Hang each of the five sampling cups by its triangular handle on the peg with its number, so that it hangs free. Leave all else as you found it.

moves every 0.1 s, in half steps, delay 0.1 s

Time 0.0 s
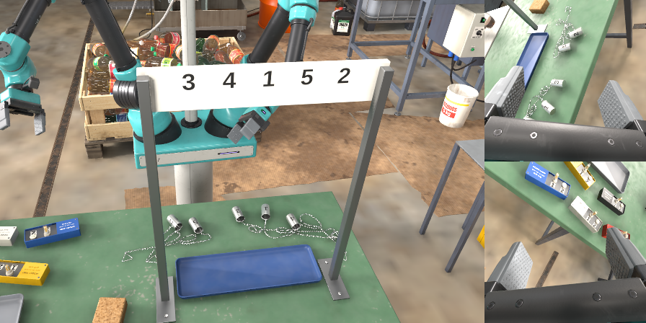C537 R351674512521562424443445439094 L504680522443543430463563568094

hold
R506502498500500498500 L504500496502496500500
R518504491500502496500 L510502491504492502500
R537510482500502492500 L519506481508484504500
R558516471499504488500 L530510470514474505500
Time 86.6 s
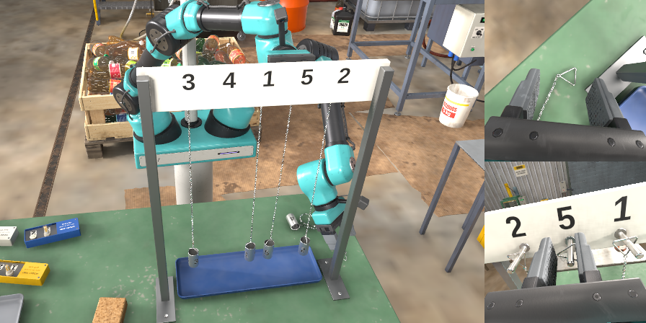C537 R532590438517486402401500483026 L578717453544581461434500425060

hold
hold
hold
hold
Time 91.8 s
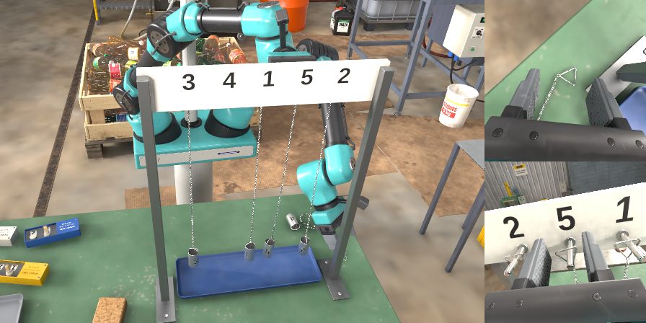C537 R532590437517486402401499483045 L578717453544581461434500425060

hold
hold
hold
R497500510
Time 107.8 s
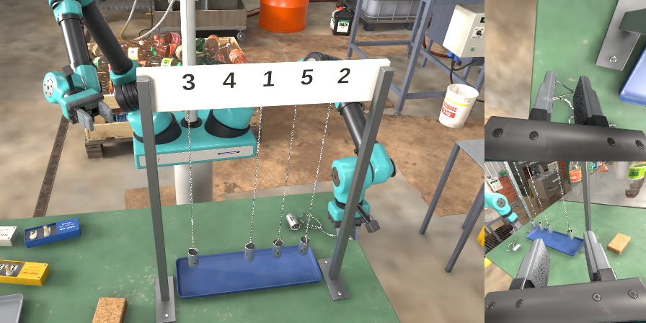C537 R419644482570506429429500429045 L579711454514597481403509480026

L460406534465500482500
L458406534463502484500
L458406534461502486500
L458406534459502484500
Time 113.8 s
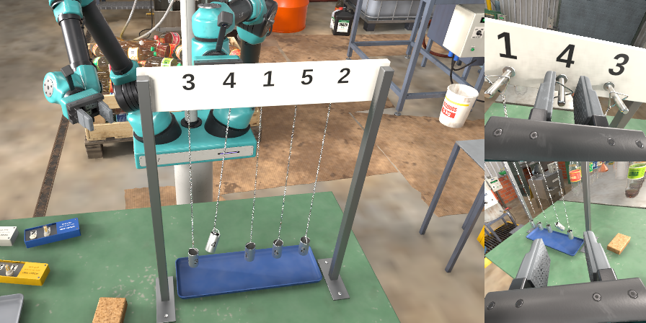C537 R419644482570506429429500429045 L495591430517486402401500483026

hold
hold
hold
hold
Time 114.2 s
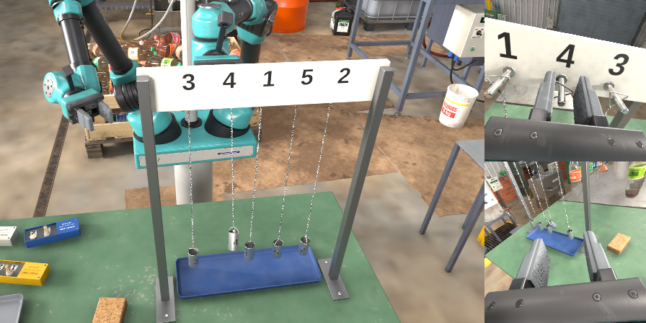C537 R419644482570506429429500429045 L495591430517486402401500483026

hold
hold
hold
hold
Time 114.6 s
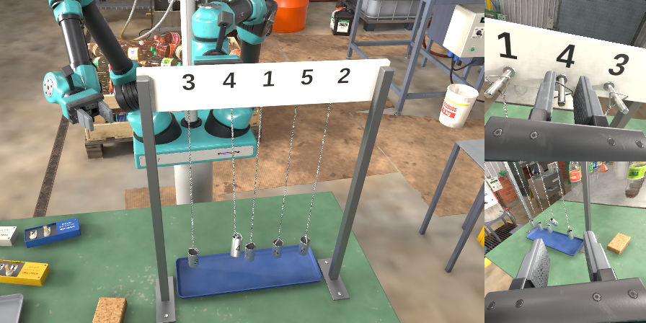C537 R419644482570506429429500429045 L495591430517486402401500483026

hold
hold
hold
hold
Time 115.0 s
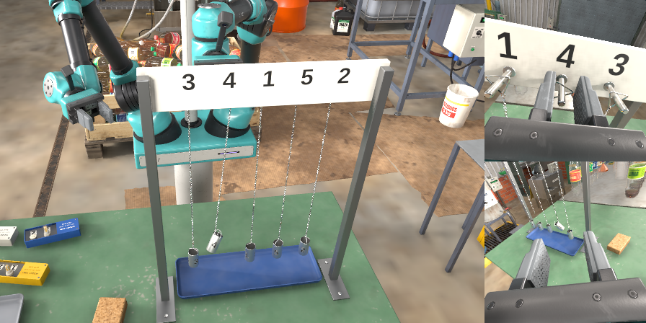C537 R419644482570506429429500429045 L495591430517486402401500483026

hold
hold
hold
hold
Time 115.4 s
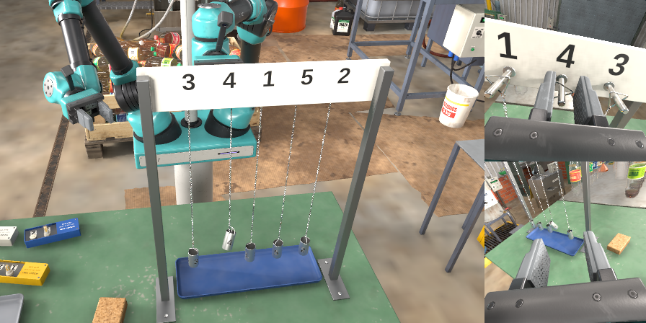C537 R419644482570506429429500429045 L495591430517486402401500483026

hold
hold
hold
hold
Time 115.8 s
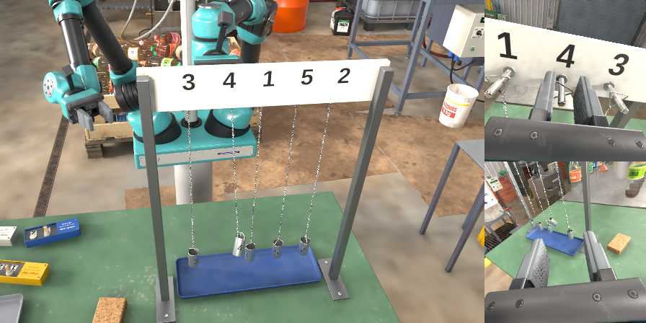C537 R419644482570506429429500429045 L495591430517486402401500483026

hold
hold
hold
hold
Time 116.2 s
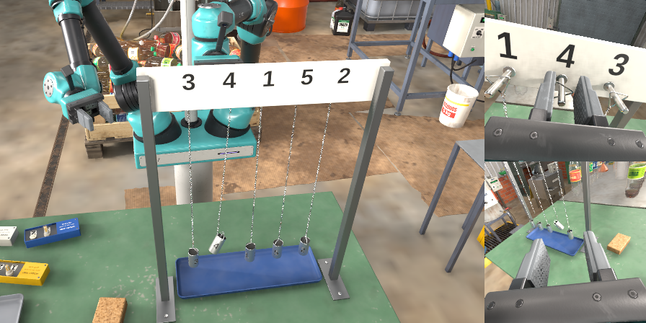C537 R419644482570506429429500429045 L495591430517486402401500483026

hold
hold
hold
hold
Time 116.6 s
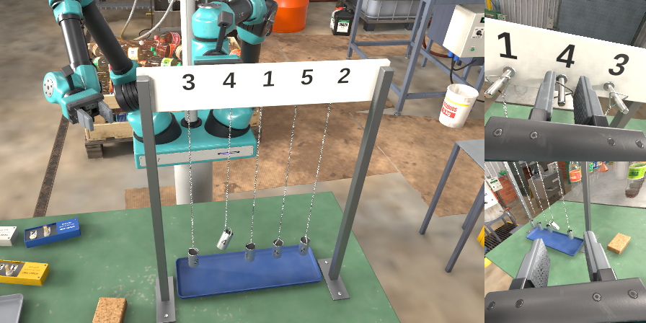C537 R419644482570506429429500429045 L495591430517486402401500483026

hold
hold
hold
hold
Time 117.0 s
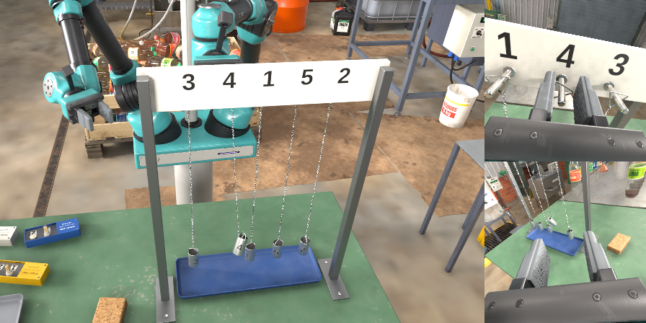C537 R419644482570506429429500429045 L495591430517486402401500483026

hold
hold
hold
hold
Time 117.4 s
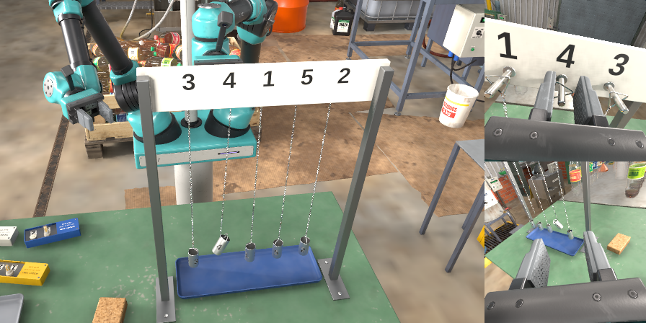C537 R419644482570506429429500429045 L495591430517486402401500483026

hold
hold
hold
hold
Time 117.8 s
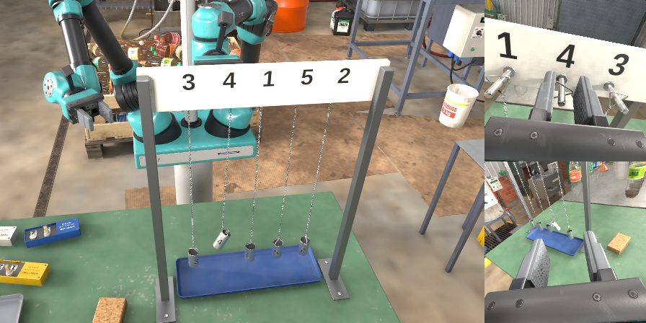C537 R419644482570506429429500429045 L495591430517486402401500483026

hold
hold
hold
hold
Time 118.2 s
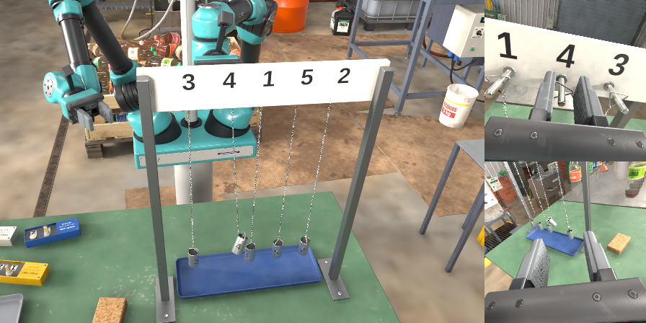C537 R419644482570506429429500429045 L495591430517486402401500483026

hold
hold
hold
hold
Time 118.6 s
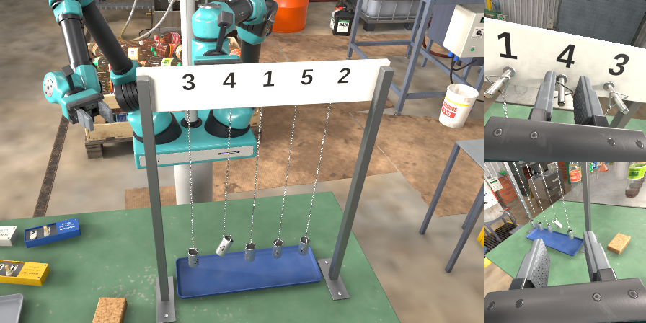C537 R419644482570506429429500429045 L495591430517486402401500483026

hold
hold
hold
hold
